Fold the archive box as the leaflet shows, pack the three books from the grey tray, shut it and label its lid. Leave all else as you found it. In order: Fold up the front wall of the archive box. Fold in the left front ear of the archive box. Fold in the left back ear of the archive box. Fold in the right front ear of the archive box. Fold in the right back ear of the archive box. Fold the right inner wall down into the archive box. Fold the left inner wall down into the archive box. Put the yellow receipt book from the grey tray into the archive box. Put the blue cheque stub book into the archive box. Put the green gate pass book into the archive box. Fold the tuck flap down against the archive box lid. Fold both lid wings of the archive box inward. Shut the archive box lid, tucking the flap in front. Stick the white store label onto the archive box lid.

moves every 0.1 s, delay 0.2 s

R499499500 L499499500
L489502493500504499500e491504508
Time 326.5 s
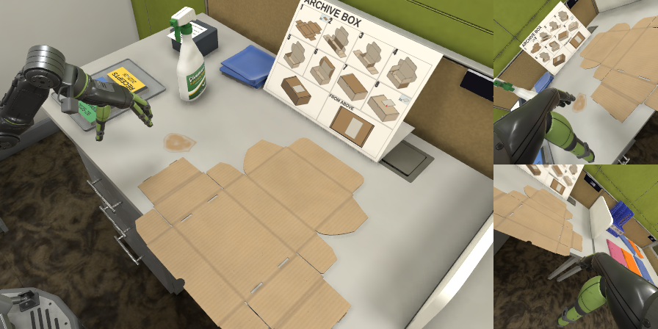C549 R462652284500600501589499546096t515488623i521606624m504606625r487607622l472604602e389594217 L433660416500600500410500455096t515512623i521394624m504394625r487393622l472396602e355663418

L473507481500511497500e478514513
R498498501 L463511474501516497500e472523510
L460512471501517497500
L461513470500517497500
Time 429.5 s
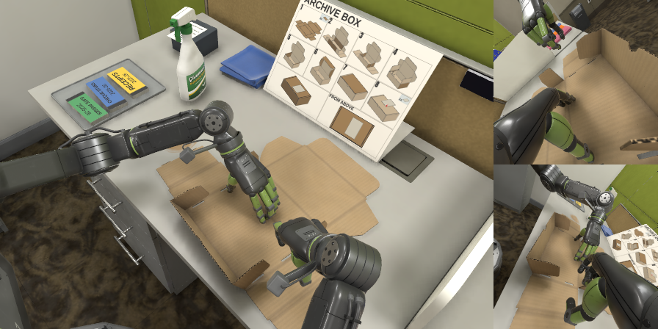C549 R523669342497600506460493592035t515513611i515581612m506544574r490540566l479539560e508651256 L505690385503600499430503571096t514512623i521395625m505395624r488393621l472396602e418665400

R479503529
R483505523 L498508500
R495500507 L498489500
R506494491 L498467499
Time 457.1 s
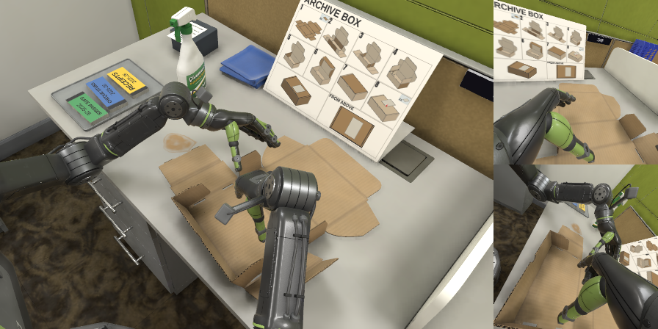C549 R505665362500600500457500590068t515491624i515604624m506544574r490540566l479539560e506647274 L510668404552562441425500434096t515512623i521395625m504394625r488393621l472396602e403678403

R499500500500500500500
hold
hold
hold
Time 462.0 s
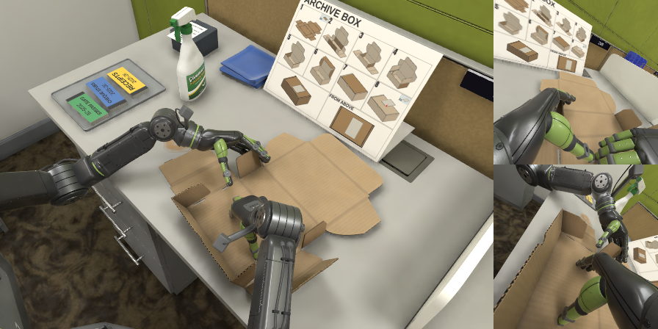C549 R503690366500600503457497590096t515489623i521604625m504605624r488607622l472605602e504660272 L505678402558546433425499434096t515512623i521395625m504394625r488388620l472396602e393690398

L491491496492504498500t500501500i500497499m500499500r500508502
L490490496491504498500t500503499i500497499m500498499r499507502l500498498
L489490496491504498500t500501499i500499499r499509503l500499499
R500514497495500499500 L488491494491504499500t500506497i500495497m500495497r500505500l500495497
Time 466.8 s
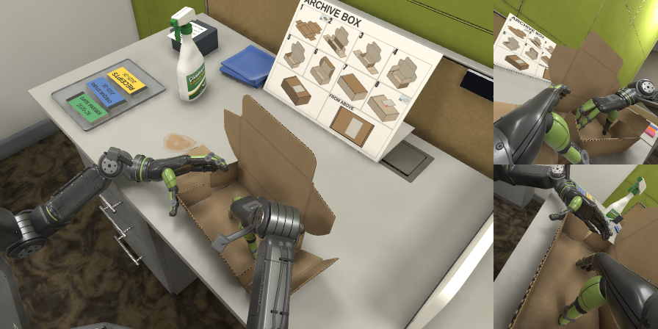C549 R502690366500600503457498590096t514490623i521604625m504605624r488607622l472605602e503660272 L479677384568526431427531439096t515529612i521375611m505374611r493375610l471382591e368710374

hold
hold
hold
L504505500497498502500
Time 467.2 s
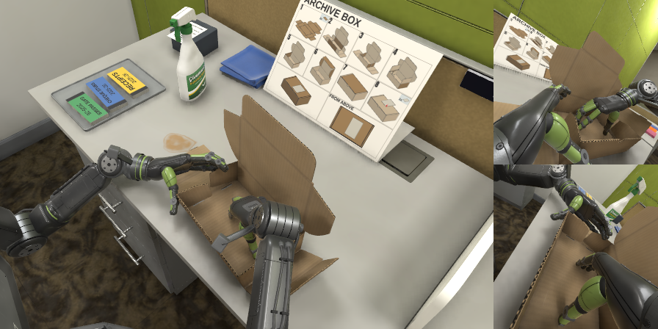C549 R502690366500600503457498590096t514490623i521604625m504605624r488607622l472605602e503660272 L479677384568527432427530439096t515528613i521377612m505375612r493376611l472383592e368709374

L505505499497495502500
L506506498497494503500
L506506498497494503500
L505505499497496502500
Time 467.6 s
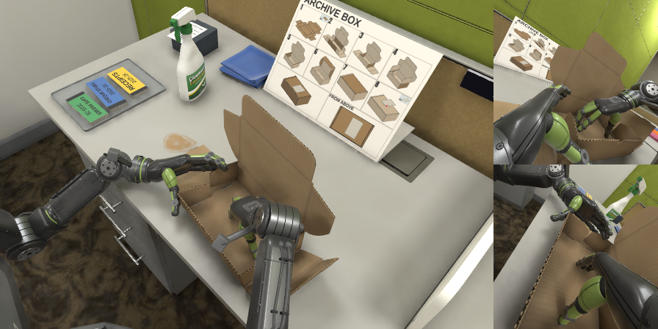C549 R502690366500600503457498590096t514490623i521604625m504605624r488607622l472605602e503660272 L479677384571526435430530435096t515528613i521377612m505376612r493377611l472383592e369710372

hold
hold
R501492498
R501470498
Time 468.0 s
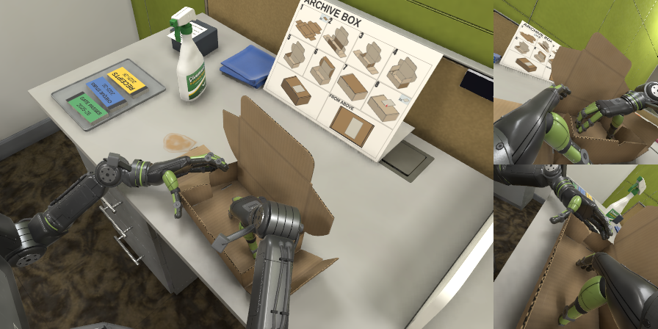C549 R502690366500600503457498590096t514490623i521604625m504605624r488607622l472605602e503660273 L480677384575526439433530432096t515528613i521377612m505376612r493377611l472383592e369711369

R501451501t501499500i500502500m500500501 L502505500t500499501
R501447500499500500500r500499500
R504452495i500501500
R510460488t500504501i500497501m500494500r500494500l500497502e505475497 Ll500501500
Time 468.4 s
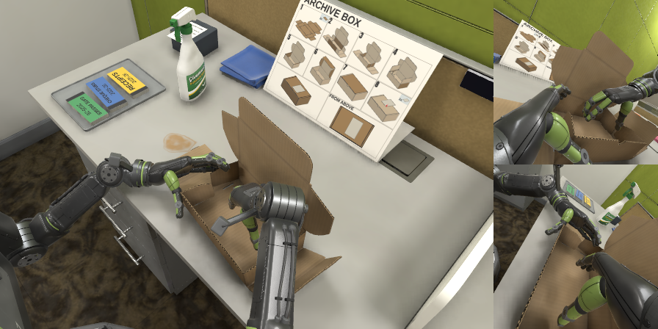C549 R503676365501600499457501590096t515489623i521605624m504606625r488607622l472605602e505653275 L481677384575526439433530432096t515527613i521377612m505376612r493377611l472383592e369711369

R516468480502497501500t500505501i500496501m501500500r500496500l500496502 Li500500501
R522475473504494503500t500507502i500498500m500499500r500497500
R528483467504494503500t500505501i500496501m500495500r500496500l501500500 Lt500499501i500501501r494503502
R532487463504494503500t500511500i500487501m500489500r500489500l500497502 Lm499501501
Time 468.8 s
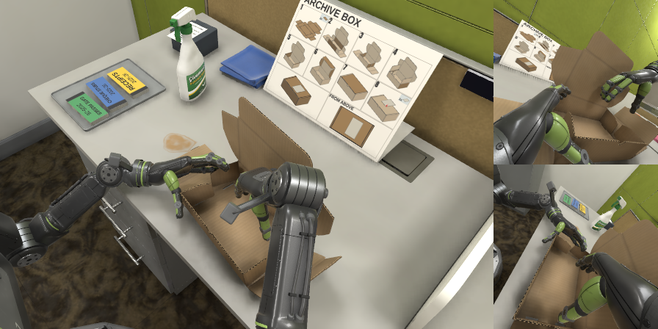C549 R508659359500600501454499589095t515493624i521602625m504604626r488602622l472601604e507644273 L481677384574526439433530432096t515527614i521377612m505376612r493377611l472385594e369711369

R532490461504494503500i500487500m500488500r500489500 Lt500499501r494504503l500499499
R532491461504494503500t500507499i500490499m500488500r500489500l500492504 Lt500498501i500502501m499502502
R532495461505494503500t500509500i500491500m500488500r500488500l501490504 Lm499502502r494505503l499500500
R531499461505495503500t500504500i500495500m500495500r500495500l501496502 Lt500497502i500502502m499502502r494505503
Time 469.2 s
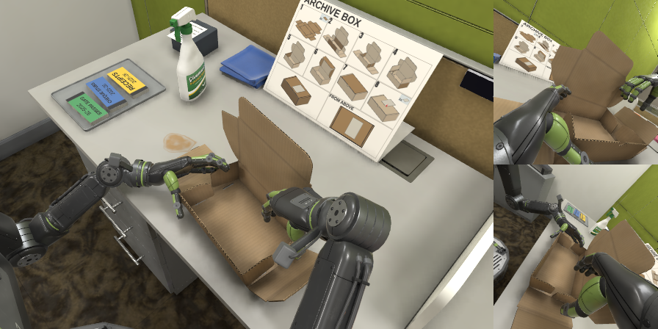C549 R522654342495600508446491584072t515504625i521589626m504593625r488591622l472598606e508643264 L481677384574526439433530432096t515526615i521378613m505376613r493377612l472385595e369711369

R530505460504498503500t500504500i500495500m500495500r500495500l500496501e500500481 Li500502501m499502501r494505503
R527511463505499504500t500502500i500495500m500495500r500495500l500495501e499501480 Lt500497501i500502501m499503501r494505504l500500499
R516521478504500503500t500502500i500495500m500495500l500496500e499509486 Lt500497501i500502501m499503501l500501500
R505531494502500502500t500503500i500495500m500495500r500495500
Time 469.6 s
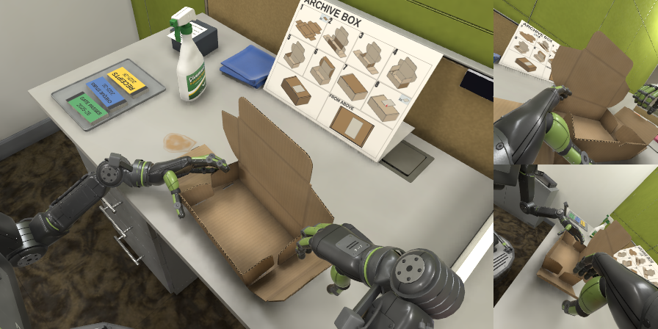C549 R536655325489598515442481579058t515510625i521582625m504583626r488582622l473588609e509642256 L481677384574526439433530432096t515524616i521381615m505378615r493379612l472387596e369711369

R499535501502500502500t500503500i500495500m500495500r500495500 Li500501501m499502501r494505503
R497531504503500502500t500509500i500490500m500489500r500489500l499497498 Lt500498501
R490517513504500502500t500511500i500488500m500488500r500488500l499496498 Li500501501m499502502r494505503
R484501523505500503500t500503499i500498499m500499499r500499500l499492498 Lt501498501r494505503l499499499
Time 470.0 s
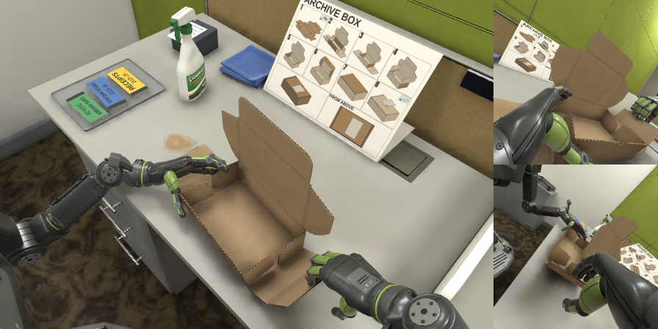C549 R538668322485597520443475578047t515513625i521575625m504576626r488575622l474583611e508649252 L481677384574526439433530432096t515522617i521382616m505380616r494380614l472389597e369711369

R483494525506500504500t500503500i500503500m500503500r500504500 Lt501498501i500502501r494506503
R484495522507500506500t499497500i500509500m500508500r500510500l500501500 Lt501498501m499503501r494506504l499500500
R485498520509500507500t500489500i500515500m500513500r500515500l501509500 L500505500t500498501
R485500520510500507500t500495500i500506500m500505500r500506500l500505500 Li500501501m498502501
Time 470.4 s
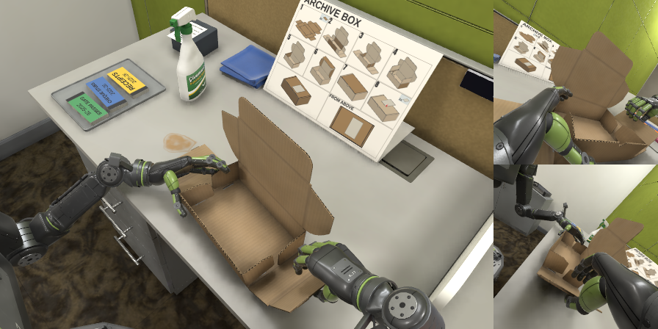C549 R532669331480594528444465575036t515520625i521571625m504572625r488571622l472575609e507654253 L481677384574526439433531432096t515520618i521384617m506381617r494381614l472390598e369711369

R484504521511500508500t500488500i500513500m500512500r500512499l500509500e495516503
R484507522511500508500t500498500i500502500m500502500r500502499l500503500 Lt501498501i500501501m499502501r494506503
R484506522t500499500i500501500l500502500 Li500501501m499502502r494507504l500500499
R485502521m500498500r500498500 Li500501501m499503502
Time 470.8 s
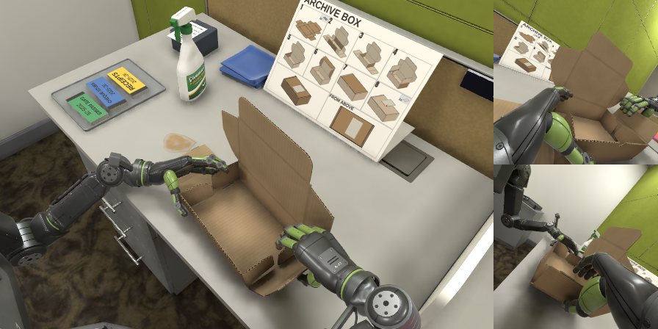C549 R525670340469585542450448569061t515509625i521585626m504584626r488585622l472586609e505661255 L481677384574526439433531432096t514519618i521385618m505382618r494381615l472390599e369711369

R490500513t500503500 Lt500498501i500502501l500501500
Lt500497501r494507504
R499500501t500504499 Lm498502501
Rt500504500i500498500m500499500r500494500l500494500
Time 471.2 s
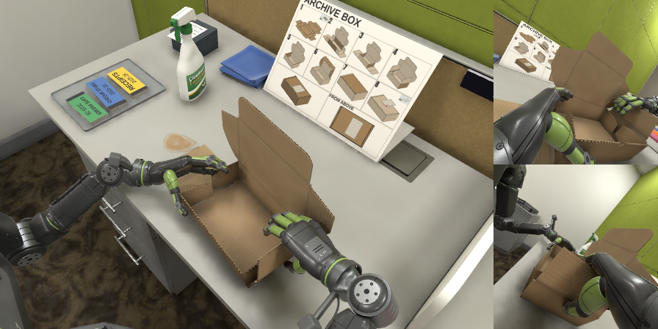C549 R520671347467583545451445567060t515508625i521583625m504583625r488584621l472586609e504664258 L481677384575526439433531432096t515518619i521387619m506384619r494382616l472392600e369711369

R501499499t500505500i500497500m500498500l500496500
R509493491501500501500t500504500i500499500m500499500r500497500l500499500 Li500501501m499502501r494507503
R518487482502500502500t500501500i500502500m500501500r500503500 L501506499497500503500t500499501
R521484478502499502500t500498500i500503500m500503500r500506500l500504500 Ll499500500
R520483477502499501500t500499500i500502500m500501500r500504500 Lt500498501i500501501m498502501r494507504
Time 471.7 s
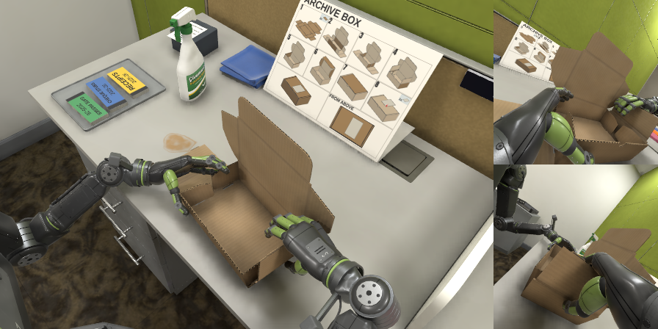C549 R521670345466583545451444567055t515511624i521581625m504582626r488579621l472582609e504664258 L481677384575526439434531432096t515515620i520387619m505384620r494383616l472393600e369711369

R518483478 L501506499t501497501i500502501m498503501
R516484480499500499500t500506500i500494500m500495500r500495500l500496500 Lr494508504l500501500
R513486482493500495500i500490500m500495500l500490500 L502507499496499503500t501498501m498503501
R511488484488500491500t500511500i500490500m500490500r500490500l500489500
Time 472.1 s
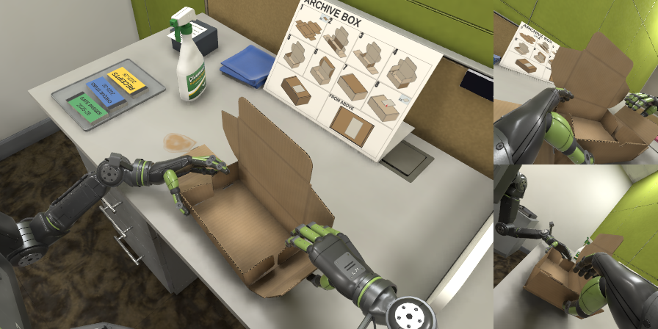C549 R530663336465581547451441565058t515510624i521583625m504583626r488584621l472586609e506659256 L481677384575527439434531432096t514515620i520389621m506386620r494384617l472394601e370711369

R511489485486500490500t500511500i500488500m500488500r500488500l500489500
R511490486485500489500t500503500i500494500m500494500r500495500l500496500e505472499 L501508499497500503500t500498501i501501501m498502501
R510491487485500489500t500503500i500494500m500494500r500495500l500495500 L502508499l499499500
R509492488486500490500t500503500i500494500m500494500r500495500l500495500 L502507499496500503500t500498501i500502501r493507504l499500500
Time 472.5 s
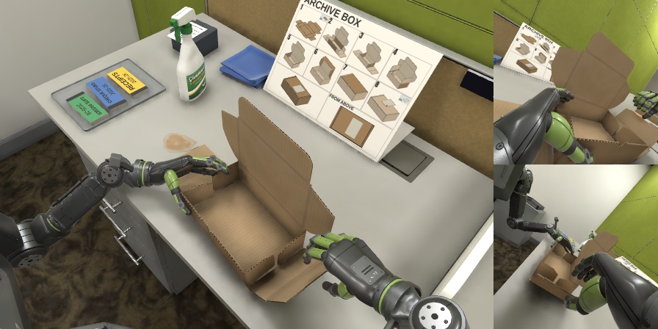C549 R536658327474590535446457572036t515521624i521571626m504573626r488573622l472573610e508650256 L482677384576526440435531431096t515513621i520390621m506387621r494385618l473395602e370711368

R505495493491500494500t500504500i500494500l500494500 Lt500497501m498503502r493508504
Rt500505500i500494500m500494500r500495500l501494500
Rt500505500i500494500m500494500r500495500l501494500 L501508499i500501501l500501501
Rt500505500i500494500m500494500r500495500l500494500 Li500502501m498503501r493508503
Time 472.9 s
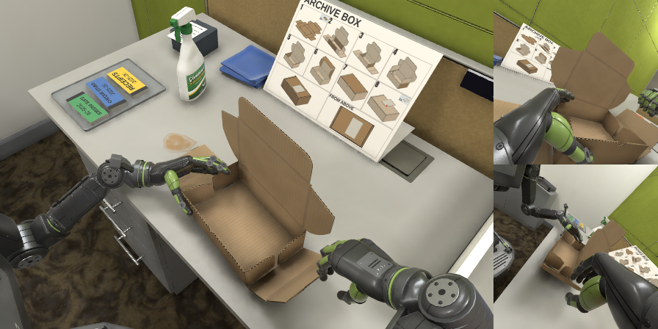C549 R541656322487598517441479578025t515525625i521563626m504565626r488566622l472567610e509641256 L482677384576527441435531431096t515512622i521391622m506388622r494386618l472395602e370711368

Rt500505500i500493500m500494500r500495500l500494500 Lt500496501m498503501
Rt500505500i500493500m500494500r500495500l500494500 Lt500494502i500503501m498504501r493509503l500502501
R500500502t500505500m500494500r500495500l500494500 Lt500493502i500503501
Rt500506500m500495499r500495500 Lt501492502i500503501m498504501
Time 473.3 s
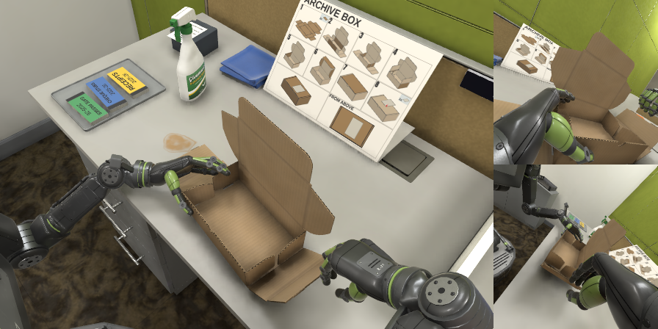C549 R541656322487598517441479578011t515531625i521556626m504558626r488560622l472559610e509640256 L482677384576527441435531431096t515511622i521393623m506389623r494387618l472395602e370711368

Rt500506500i500498499r500495500 Lt501492502i500503501m498504501
Rt500506500r500495500 Lt501489503i500505502m498507502r493510503l500503502
Rt500506500m500499500r500497500 Lt501483503i500511503m498512502r493517503l501508504
R500500501t501509497i500496498m500498499 Lt500487503i500508502
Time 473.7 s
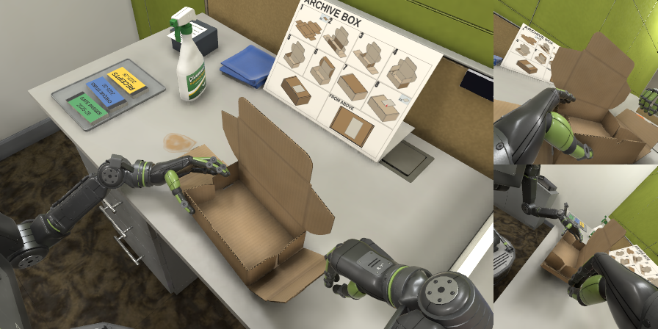C549 R541656322487598517441479578000t515537625i521550626m504551625r488554622l472553610e509641257 L482677384576527441435532431096t515507624i521397624m506392623r494388618l472396602e370711368

R501508501t502520491i499488495m500494497 Lt500493502i500503501m498505501
R501523501502500501500t504530484i498482492m501491496 Lt500498500i500498499r494509502l501506503
R502534501503500502500t505531483i498481491m501492496 Lt499500499i500497499
R502537500503500502500t505529484 Lt499501499
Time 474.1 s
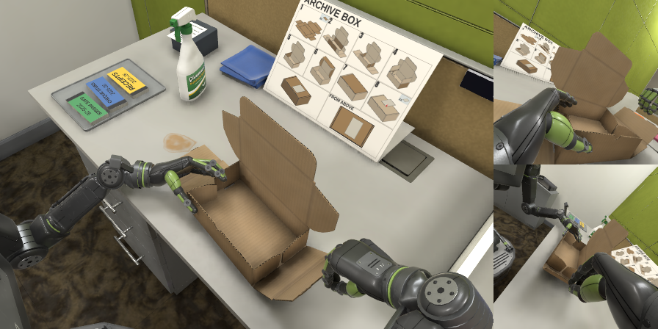C549 R541657322487598517441479578000t515543624i521551625m504549624r488551622l472553610e509641256 L482677384576527441435531431081t516501626i521406627m505403625r493399620l472399604e370712368

R501528500502500502500 Ll501505502
R501513500 Lr494506501
Lt499500500
hold
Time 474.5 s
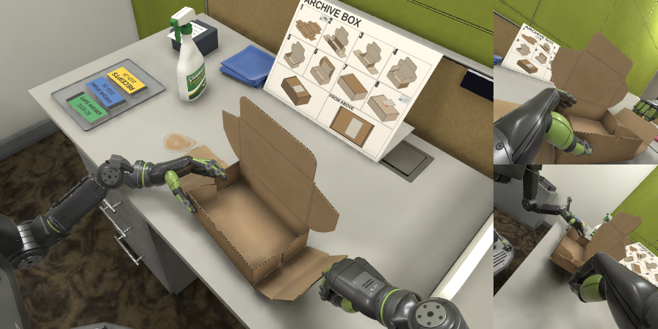C549 R541671322484597521442474577000t514546622i521551626m504548624r488551622l472553610e508650255 L482677384576527441435531430086t516503625i521403626m505402626r493401620l472401605e370712368

Li500499500
hold
R496498506501500500500t505525486i499481491m501494496
R488495517503500502500t503514493i499490495m500499498r500503500l500503500
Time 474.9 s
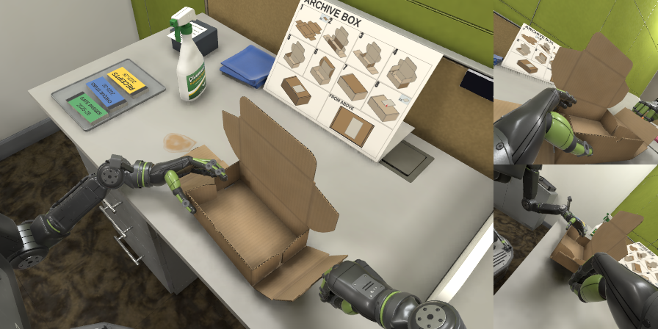C549 R541672322484597521442474577000t514546622i521551626m504548624r488551622l472553610e508650255 L482677384576527441435531430087t515504625i521402626m505402626r493402620l472401605e370712368

R482493525505500504500t502496500i501505500m500508501r500508500l500505500
R482494526506500505500t501476503i501521501m500519502r500518500l500519500 Lt499500500
R483497524507500506500t501486502i501509500m500512501r500508500l500505499e498509504
R485499522509500507500t500480501i500515499m500521500r500514500l501511500
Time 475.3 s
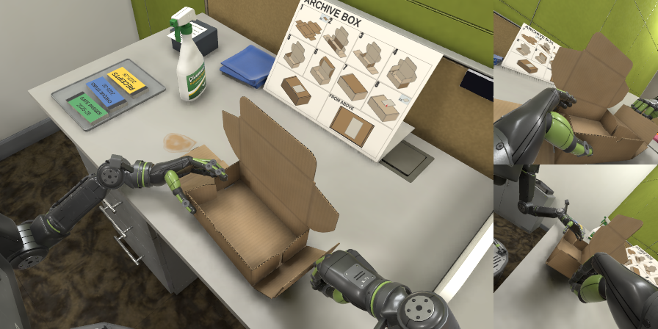C549 R537670328481595525443469576000t514545622i520554626m504551624r488554622l472556610e507652256 L482677384576527441435531430088t515504625i521402626m505402626r493402620l472401605e370712368

R485502521511500508500t500495500i500502499m500510500r500504500l501505500 Lt500499500
R484505522512500508500t500485500i500514500m500519499r500513500l501514500
R484507522510500507500t500494500i500506500m500510499r500506500l500509499
R484505522t500488500i500511500m500516499r500512500l500513499
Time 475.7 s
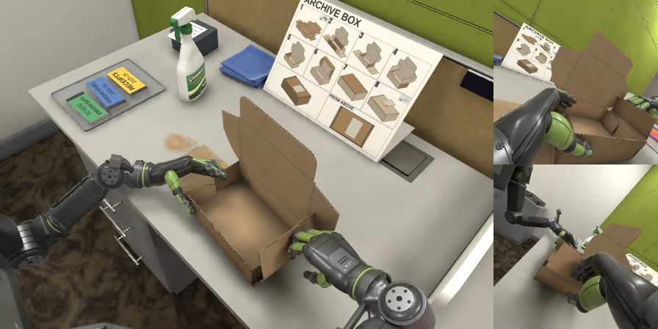C549 R529669338472588537447453571032t515524624i521570625m504572625r488570622l473569610e506657258 L482677384576527441435531430089t515506624i521402626m505402626r493402620l472401605e370712368

R486503520500500500500t500493500i500510500m500507501
R492502511i500511500m500503501 Lt500501500i500498500m499494500r495500502l500499500
Ri500508500m500499501 Ll500499500
Ri500501500m500497501 Lt500499500m500501499l500499500
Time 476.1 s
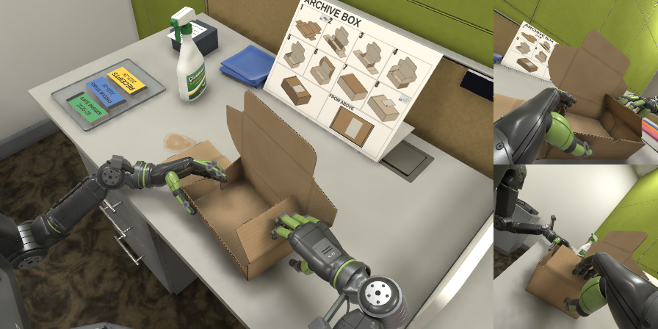C549 R523671347466583545450444566056t515513625i521580625m504587624r488582622l473584609e504663260 L482678384576527440435530430088t515505624i521402626m504402626r491403620l473404606e370712368

Ri500498500m500497501 Li500502499r500503500l500503501
R499499500i500497500 Li500502500
Ri500498500m500498500
hold
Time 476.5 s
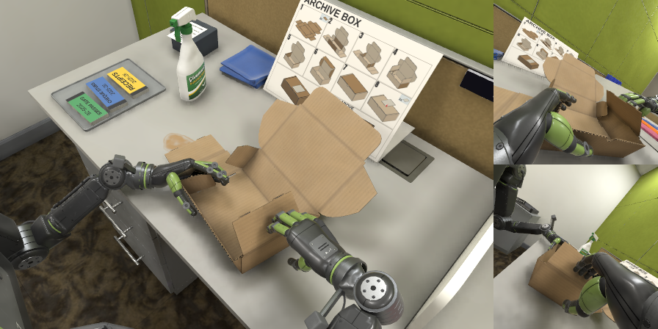C549 R522672348467583544450444566059t515511625i521585625m504585625r488584622l473585609e504663261 L482679384575527440434527430089t516505624i521401626m504401625r487404622l473404607e370712367

Rm500499500
Rm500499500
R501498497498501499500t500505500i500495500m500495500r500495500l500494500 L499497501t499501500
R508494488493503495500 L497493506t499504499i500496499m500496500r500495499l499495498
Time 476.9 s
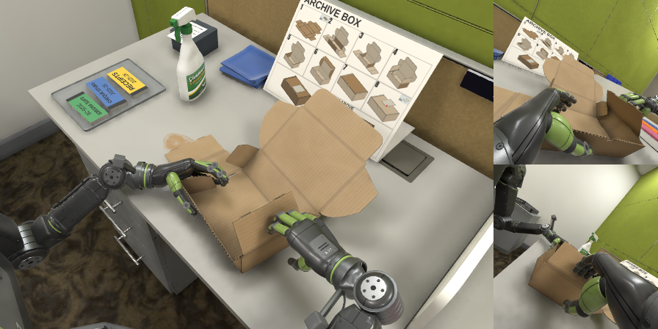C549 R522672348467583544450444566057t515511625i521583625m504583625r488584622l473585609e504663261 L482679384575527440434527430088t516504624i521401626m504401625r487406622l473409608e370712367

R515489480489504492500t500511500i500489500m500489500r500489500l500494500 L496489510t500506499i500494499m500494501r500491500l499491496
R516486477487504491500t500506500i500497500m500499500r500494500l500496500e507476487 L495487510500501501500t500514494i500486494m500486496r500483496l499483491
R516485477488504492500t501515497i500492499m500496499r500494500l500494500e507475489 L495485509500502503500t500512495r500484496
R515483477489502493500t502526493i499486497m500493498r500495500l500493500 L495481508500502506500r500490496l500491495
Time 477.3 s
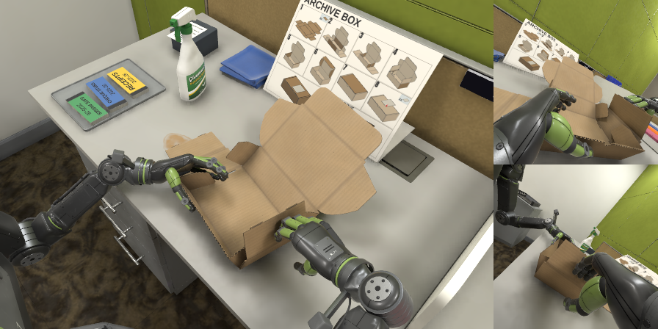C549 R526670343474589537449454573045t515517625i521577626m504576625r488577622l473579609e505659258 L482677386575527440434527430095t515508624i521397625m504398625r487401622l473406607e371711370

R512481480490500493500r500497500l500497500 L496479507499503508500t500503498m500497498r500496498l500496497
R508477486489500493500t499491502i500502501m500501501 L499479507499505508500l499496497
R502474494489500493500t498482505m500502502r500501500 L501479506499505508500m500499500
R493475506491501494500t498481504i501509502m500504501r500503500l500502500 L502479506499505509500t500501500
